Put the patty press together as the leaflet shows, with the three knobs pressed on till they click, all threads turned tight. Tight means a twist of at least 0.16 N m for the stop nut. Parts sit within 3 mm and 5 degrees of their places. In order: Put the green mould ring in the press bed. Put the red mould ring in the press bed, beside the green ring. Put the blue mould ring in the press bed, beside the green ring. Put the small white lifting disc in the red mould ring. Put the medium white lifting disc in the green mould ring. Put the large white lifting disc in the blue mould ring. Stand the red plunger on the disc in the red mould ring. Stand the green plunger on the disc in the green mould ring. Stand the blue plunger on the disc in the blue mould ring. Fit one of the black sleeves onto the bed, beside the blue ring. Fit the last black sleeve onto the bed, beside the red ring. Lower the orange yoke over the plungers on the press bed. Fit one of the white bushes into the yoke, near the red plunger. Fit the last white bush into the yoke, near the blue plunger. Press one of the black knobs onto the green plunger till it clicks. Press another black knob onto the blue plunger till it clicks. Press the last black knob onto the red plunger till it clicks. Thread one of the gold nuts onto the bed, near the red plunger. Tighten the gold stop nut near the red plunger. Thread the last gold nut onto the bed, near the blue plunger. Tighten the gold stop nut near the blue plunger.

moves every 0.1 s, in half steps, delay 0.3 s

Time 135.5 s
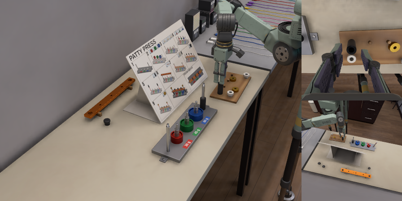C534 R570698584500600500552500585040e590654671

hold
R498514499
R498528499
R500536500
R500536500500500500491
R500530500
R500520500
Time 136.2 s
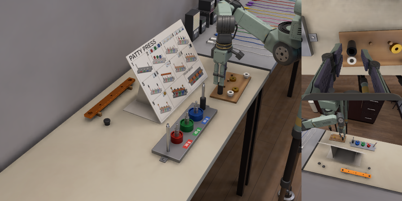C534 R569700584500600500552500585040e590656671

R500510500
hold
hold
R500500500500500500488
hold
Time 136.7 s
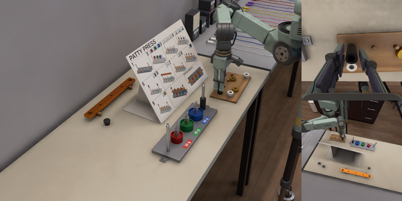C534 R569708584500600500552500585031e589659671

hold
hold
hold
hold
hold
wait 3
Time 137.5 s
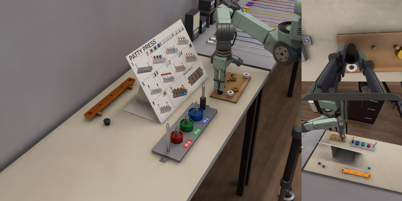C534 R569708584500600500552500585022e589659671

R500484500
R499466497
R496444488
R491432477
R482430457
R475436437
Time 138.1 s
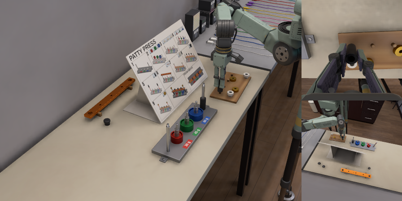C534 R569703584500600500552500585021e589657671

R469446424
R467452417
R467458417
R464460414
R464462414
